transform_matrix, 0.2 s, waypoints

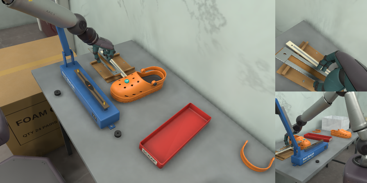R 615 11 885, 2 -1 -100, 99 -13 2, 31, tips 15 23 124, 24 68 125, 6 69 125, -9 41 57, -20 39 56. Camera 144 -644 1468, 54 47 -70, 73 -68 9
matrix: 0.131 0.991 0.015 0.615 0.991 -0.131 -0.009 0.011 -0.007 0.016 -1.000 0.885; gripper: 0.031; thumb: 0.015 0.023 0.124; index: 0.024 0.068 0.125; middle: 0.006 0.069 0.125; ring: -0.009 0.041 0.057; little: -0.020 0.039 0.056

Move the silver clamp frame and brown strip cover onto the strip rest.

matrix: 0.132 0.991 0.020 0.627 0.991 -0.132 -0.008 0.021 -0.006 0.021 -1.000 0.842; gripper: 0.016; thumb: 0.017 0.043 0.119; index: 0.023 0.057 0.123; middle: 0.005 0.061 0.122
